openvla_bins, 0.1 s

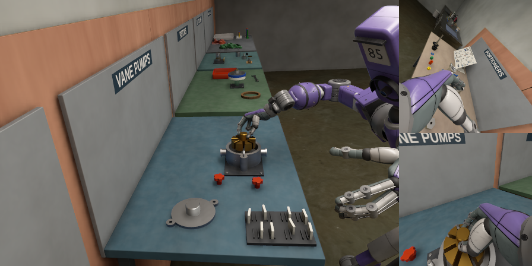R 196 7 1317, -42 90 -7, -67 -26 69, 27, tips 14 26 124, 23 68 125, 5 67 124, -10 43 56. L 244 74 522, -91 12 40, 23 -66 71, 96, tips 15 12 123, 21 -106 124, 4 -106 125, -13 -107 122. Base. Camera 698, -6 -91 -42

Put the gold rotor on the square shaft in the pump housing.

128 130 129 128 128 128 31 128 128 128 128 128 128 128 128 128 128 128 128 128 128 128 128 128 128 255 128 128 128 128 128 128 128 128 128 128 128 128 128 128 128
